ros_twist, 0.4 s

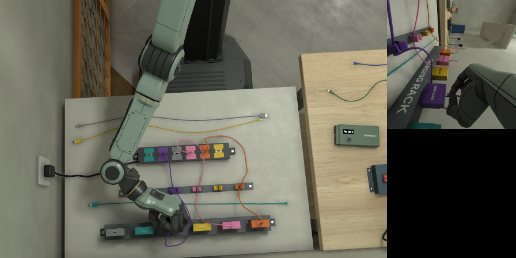R 736 -112 962, 85 14 -51, 0 97 26, 0, tips 20 49 127, 25 65 131, 8 54 75, -14 52 68. Base. Camera 686 -52 2269, -20 1 -98, 5 100 0

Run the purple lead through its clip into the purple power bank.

twist: {linear: {x: 0.001, y: 0.001, z: 0.000}, angular: {x: -0.16, y: 0.00, z: 0.00}}
gripper: {position: 0.000}
thumb: {thumb_x: 0.000, thumb_y: 0.000, thumb_z: 0.000}
index: {index_x: 0.000, index_y: 0.000, index_z: 0.000}
middle: {middle_x: 0.000, middle_y: 0.000, middle_z: 0.000}
ring: {ring_x: 0.000, ring_y: 0.000, ring_z: 0.000}
cmd_vel: {linear: {x: 0.000, y: 0.000}, angular: {z: 0.000}}
